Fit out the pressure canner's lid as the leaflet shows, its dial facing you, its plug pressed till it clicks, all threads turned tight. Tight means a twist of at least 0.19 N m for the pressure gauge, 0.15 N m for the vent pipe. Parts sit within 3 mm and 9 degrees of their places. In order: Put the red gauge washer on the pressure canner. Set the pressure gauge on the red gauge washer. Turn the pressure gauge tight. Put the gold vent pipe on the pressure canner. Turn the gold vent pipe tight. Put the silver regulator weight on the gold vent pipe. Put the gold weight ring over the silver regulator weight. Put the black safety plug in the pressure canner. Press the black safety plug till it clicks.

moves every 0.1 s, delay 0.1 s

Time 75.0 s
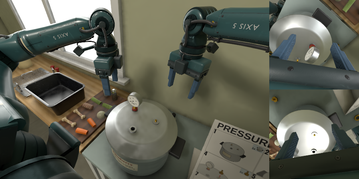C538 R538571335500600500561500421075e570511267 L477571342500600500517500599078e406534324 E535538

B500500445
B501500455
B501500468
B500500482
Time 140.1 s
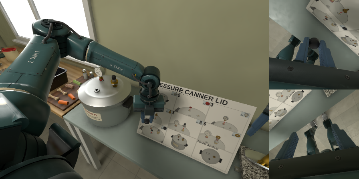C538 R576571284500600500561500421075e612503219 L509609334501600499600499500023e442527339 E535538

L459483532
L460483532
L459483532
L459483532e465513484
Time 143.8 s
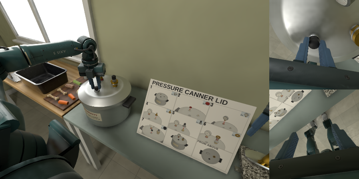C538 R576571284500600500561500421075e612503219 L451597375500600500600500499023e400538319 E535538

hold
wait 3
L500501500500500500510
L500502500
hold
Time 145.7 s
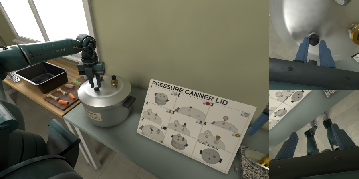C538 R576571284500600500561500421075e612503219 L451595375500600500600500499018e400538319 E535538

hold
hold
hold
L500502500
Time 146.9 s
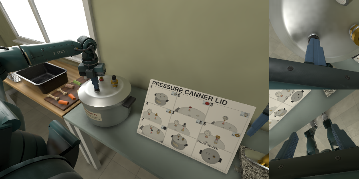C538 R576571284500600500561500421075e612503220 L451597376500600501600500499000e400539320 E535538

hold
L500509500
L500505500
L500501500
L500498500500500500537
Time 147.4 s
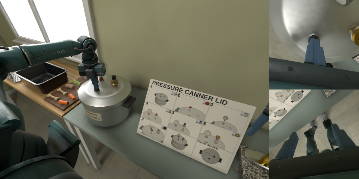C538 R576571284500600500561500421075e612503219 L451596375500600500600500499000e400539320 E535538

L500497500
hold
hold
hold
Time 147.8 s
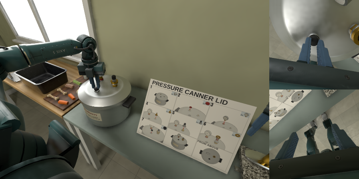C538 R576571284500600500561500421075e612503219 L451596375500600500600500499019e400539319 E535538

hold
L500501500
L500503500
L500505500
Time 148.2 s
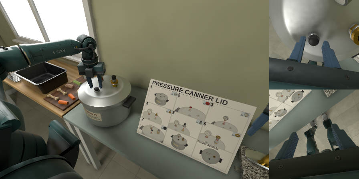C538 R576571284500600500561500421075e612503219 L451596375500600500600500499037e400539319 E535538

L500506500
L500505500
L500503500
hold
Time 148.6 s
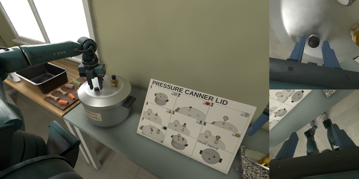C538 R576571284500600500561500421075e612503219 L451598375500600500600500499037e400539319 E535538

hold
L500500500500500500480
hold
hold
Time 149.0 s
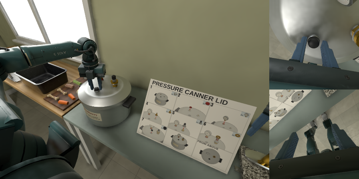C538 R576571284500600500561500421075e612503219 L450598375500600500600500499024e400539319 E535538

hold
hold
L501500500500500500492
hold
L501499500
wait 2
L501498500500500500515
hold
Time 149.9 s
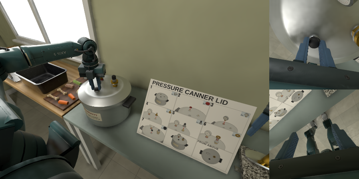C538 R576571284500600500561500421075e612503219 L451598375500600500600500499023e400539319 E535538

hold
hold
L499501500
hold
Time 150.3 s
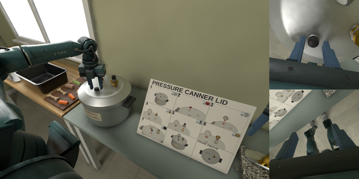C538 R576571284500600500561500421075e612503219 L451598375500600500600500499038e400539319 E535538

hold
hold
L500490500
L499479499
L496470493
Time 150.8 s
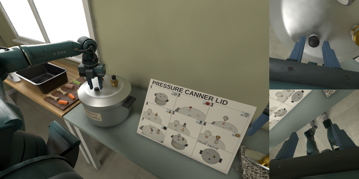C538 R576571284500600500561500421075e612503219 L451596375500600500600500499038e400539319 E535538

L491466486
L483465476500499499500
L478468468
L477473467
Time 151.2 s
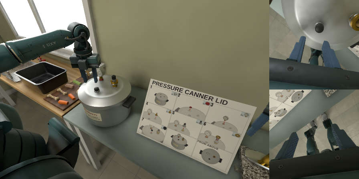C538 R576571284500600500561500421075e612503219 L446582369500600500600500499038e395540314 E535538

L480478470
L485485478
L490490485
L495495492
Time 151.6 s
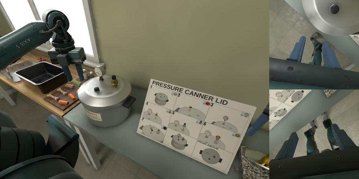C538 R576571284500600500561500421075e612503219 L438572356501600501600499500038e389546306 E535538

hold
hold
hold
hold
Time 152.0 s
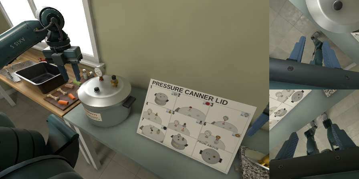C538 R576571284500600500561500421075e612503219 L437571354501600500600499500038e388546304 E535538

hold
hold
hold
hold
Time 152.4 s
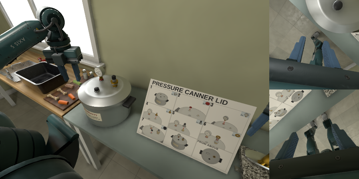C538 R576571284500600500561500421075e612503219 L437571354500600500600500500038e388546305 E535538

hold
hold
hold
hold
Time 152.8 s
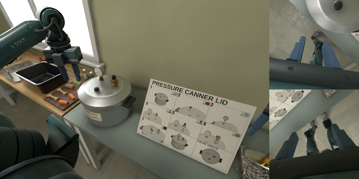C538 R576571284500600500561500421075e612503219 L437571354500600500600500500038e388546305 E535538

done
